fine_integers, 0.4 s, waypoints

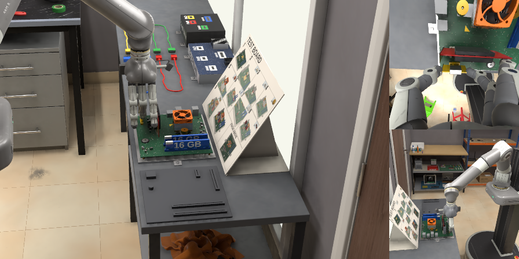R 555 269 78, 0 -1 -100, -8 -100 1, 54, tips 0 -40 175, 30 108 170, 0 38 177, -30 96 176. Camera 272 -1519 1106, 21 83 -52, 97 -23 3
55508,26926,7805,31314,-1214,29,5437,0,-3961,17526,3034,10776,17046,0,3806,17746,-3034,9568,17579

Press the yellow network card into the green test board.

55475,26935,7149,31288,-1216,43,3956,0,-3,16042,3034,10801,17060,0,-1998,14951,-3034,9534,17594
